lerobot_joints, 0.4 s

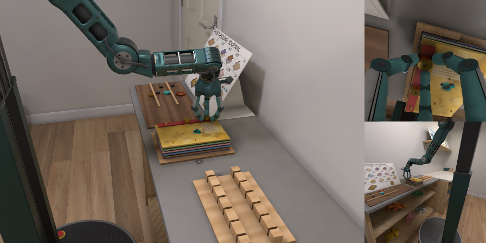R joints 5 28 64 39 -84 99, 550 23 75, 0 -1 -100, -28 -96 1, 27, tips 0 -21 153, 19 11 152, -19 11 152. Torso joints 785. Base. Camera 212 -948 630, 21 84 -49, 97 -25 0
{"j1.pos": 5.3, "j2.pos": 27.7, "j3.pos": 64.0, "j4.pos": 38.8, "j5.pos": -84.5, "j6.pos": 99.3, "grip.pos": 18, "thumb_x.pos": 0.0, "thumb_y.pos": -21.5, "thumb_z.pos": 152.6, "index_x.pos": 18.8, "index_y.pos": 10.8, "index_z.pos": 152.2, "middle_x.pos": -19.3, "middle_y.pos": 11.2, "middle_z.pos": 152.3, "t1.pos": 785.4, "forward.pos": 0.0, "left.pos": 0.0, "turn_left.pos": 0.0}

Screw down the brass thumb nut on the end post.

{"j1.pos": 4.7, "j2.pos": 38.9, "j3.pos": 43.7, "j4.pos": 35.7, "j5.pos": -100.5, "j6.pos": 64.4, "grip.pos": 4, "thumb_x.pos": 0.0, "thumb_y.pos": -11.8, "thumb_z.pos": 149.8, "index_x.pos": 9.2, "index_y.pos": 4.9, "index_z.pos": 148.3, "middle_x.pos": -9.6, "middle_y.pos": 5.2, "middle_z.pos": 148.6, "t1.pos": 785.3, "forward.pos": 0.0, "left.pos": 0.0, "turn_left.pos": 0.0}
